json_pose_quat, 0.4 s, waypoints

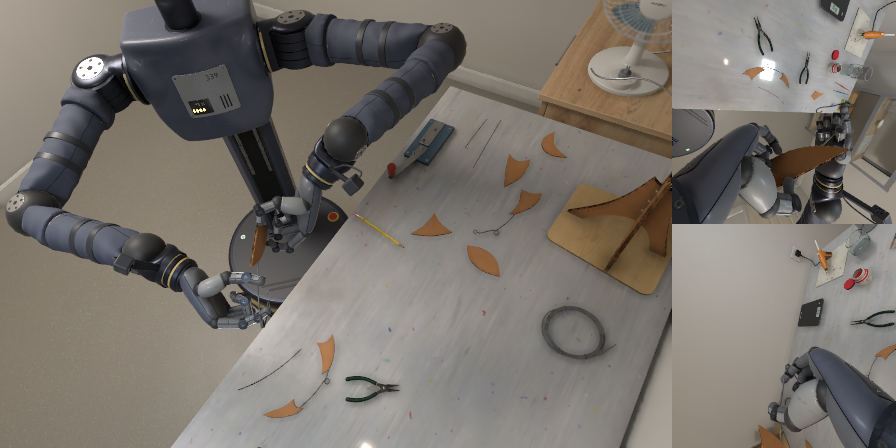R 662 88 1177, 9 99 9, 88 -3 -48, 19, tips 17 23 124, 15 71 126, 6 43 74, -10 40 66, -22 39 59. L 540 93 1172, 20 -98 0, -28 -6 96, 24, tips 18 -21 107, 17 -73 108, 6 -45 64, -10 -43 56, -22 -42 51. Camera 980 249 1820, -55 -3 -84, 17 98 -14
{"right": {"position": [0.662, 0.088, 1.177], "rotation": [0.618, -0.595, -0.318, -0.404], "gripper": 0.019, "thumb": [0.017, 0.023, 0.124], "index": [0.015, 0.071, 0.126], "middle": [0.006, 0.043, 0.074], "ring": [-0.010, 0.040, 0.066], "little": [-0.022, 0.039, 0.059]}, "left": {"position": [0.540, 0.093, 1.172], "rotation": [0.684, 0.708, -0.035, 0.172], "gripper": 0.024, "thumb": [0.018, -0.021, 0.107], "index": [0.017, -0.073, 0.108], "middle": [0.006, -0.045, 0.064], "ring": [-0.010, -0.043, 0.056], "little": [-0.022, -0.042, 0.051]}}

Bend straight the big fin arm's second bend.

{"right": {"position": [0.665, 0.086, 1.180], "rotation": [0.572, -0.563, -0.375, -0.465], "gripper": 0.014, "thumb": [0.008, 0.027, 0.123], "index": [0.016, 0.069, 0.126]}, "left": {"position": [0.541, 0.093, 1.173], "rotation": [0.685, 0.707, -0.036, 0.174], "gripper": 0.008, "thumb": [0.016, -0.034, 0.103], "index": [0.019, -0.060, 0.103], "middle": [0.006, -0.045, 0.063]}}
